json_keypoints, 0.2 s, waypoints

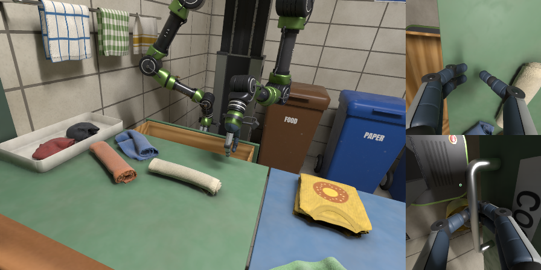R 75 -114 683, 40 0 -92, 92 0 40, 0, tips 0 -3 142, 12 0 144, -12 1 144. L 449 123 875, -1 0 -100, 100 0 -1, 22, tips 0 20 146, 12 -19 147, -12 -19 146. Base. Camera 1179 264 1273, -86 -29 -43, -36 93 8
{"right": {"points": [27.5, -113.6, 793.2, 66.1, -113.6, 679.1, 84.4, -113.5, 687.0], "thumb": [0.0, -2.7, 142.2], "index": [11.5, 0.1, 144.4], "middle": [-11.5, 0.9, 143.6]}, "left": {"points": [449.5, 122.5, 995.5, 469.7, 122.8, 875.3, 427.8, 123.0, 875.6], "thumb": [0.0, 19.9, 145.7], "index": [11.5, -19.3, 146.9], "middle": [-11.5, -19.0, 146.4]}, "base": [0.0, 0.0, 0.000]}

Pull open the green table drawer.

{"right": {"points": [24.5, -113.9, 797.1, 62.4, -113.7, 682.8, 80.8, -113.7, 690.7], "thumb": [0.0, 19.2, 127.3], "index": [11.5, -17.7, 133.6], "middle": [-11.5, -14.6, 134.3]}, "left": {"points": [449.2, 122.6, 995.6, 469.3, 122.9, 875.5, 427.6, 123.1, 875.7], "thumb": [0.0, 19.4, 145.2], "index": [11.5, -19.8, 146.9], "middle": [-11.5, -19.2, 146.4]}}
